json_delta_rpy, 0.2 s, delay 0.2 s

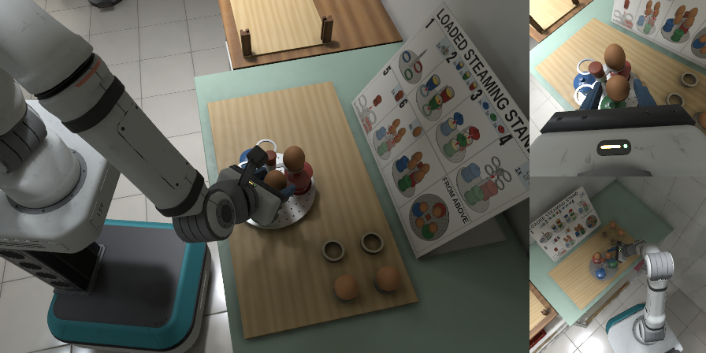R 540 -6 128, 38 66 -65, 86 -51 -2, 58. Camera 581 -386 770, -8 52 -85, 100 9 -4

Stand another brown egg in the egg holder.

{"arm": {"position": {"x": 3.5, "y": -5.2, "z": 26.3}, "rotation": {"roll": 0.0, "pitch": 0.1, "yaw": -2.4}}}
